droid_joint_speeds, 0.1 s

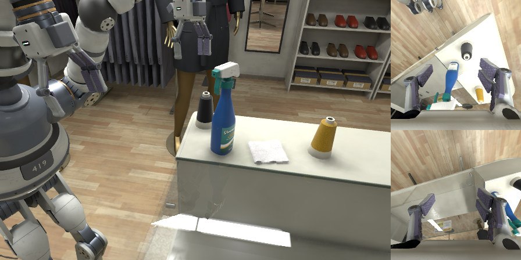R joints 168 9 90 75 -47 -101 68, 321 18 253, 24 8 -97, -9 99 6, 89. L joints 170 -8 -80 72 47 -111 -75, 341 397 238, 17 -16 -97, 21 97 -13, 97. Torso joints 390. Camera 766 -275 507, -43 71 -56, 85 53 2

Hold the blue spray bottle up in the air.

[-0.23, 0.21, 0.32, 0.39, -0.66, 0.32, 0.03, 0.26, 0.00, 0.29, 0.17, -0.06, 0.33, 0.04, -0.37, 0.19, -0.003]
